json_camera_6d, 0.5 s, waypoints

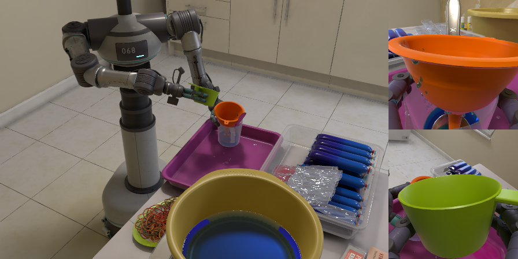R 26 -92 1154, 96 26 6, 5 7 -100, 59, tips 0 -36 96, 8 36 97, -8 33 97. L 107 -31 1218, 47 60 -65, -88 34 -32, 66, tips 0 40 96, 8 -33 97, -8 -42 96. Camera 755, -2 -83 -56
{"right": {"position": [0.026, -0.092, 1.154], "rotation": [0.265, -0.963, -0.050, 0.049, 0.065, -0.997], "gripper": 0.059, "thumb": [0.000, -0.036, 0.096], "index": [0.008, 0.036, 0.097], "middle": [-0.008, 0.033, 0.097]}, "left": {"position": [0.107, -0.031, 1.218], "rotation": [-0.031, -0.727, -0.686, -0.884, 0.341, -0.321], "gripper": 0.066, "thumb": [0.000, 0.040, 0.096], "index": [0.008, -0.033, 0.097], "middle": [-0.008, -0.042, 0.096]}}

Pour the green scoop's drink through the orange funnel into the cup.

{"right": {"position": [0.014, -0.084, 1.149], "rotation": [0.098, -0.921, -0.376, -0.040, 0.374, -0.926], "gripper": 0.044, "thumb": [0.000, -0.020, 0.096], "index": [0.008, 0.025, 0.097], "middle": [-0.008, 0.022, 0.096]}, "left": {"position": [0.161, 0.001, 1.172], "rotation": [-0.054, -0.727, -0.684, -0.934, 0.280, -0.224], "gripper": 0.051, "thumb": [0.000, 0.030, 0.097], "index": [0.008, -0.029, 0.097], "middle": [-0.008, -0.030, 0.097]}}
